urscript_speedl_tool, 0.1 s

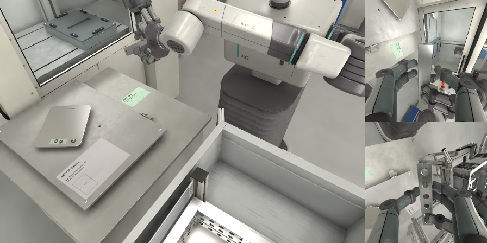R -99 422 760, 32 86 -40, 56 -51 -65, 19, tips 0 -18 145, 12 18 146, -12 18 146. L -128 423 720, -55 51 67, -32 -86 39, 33, tips 0 25 145, 12 -25 146, -12 -25 147. Camera 1529, 0 73 68, 100 0 0

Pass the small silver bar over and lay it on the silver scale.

speedl(in_tool([0.000, -0.087, 0.002, 0.00, 0.00, 0.00]), a=5) # right
rq_move(246) # right
set_thumb([0.000, 0.000, 0.000]) # right
set_index([0.000, 0.000, 0.000]) # right
set_middle([0.000, 0.000, 0.000]) # right
speedl(in_tool([0.000, 0.000, -0.065, 0.00, 0.00, 0.00]), a=5) # left
rq_move(163) # left
set_thumb([0.000, 0.054, -0.002]) # left
set_index([0.000, -0.053, 0.000]) # left
set_middle([0.000, -0.057, 0.002]) # left
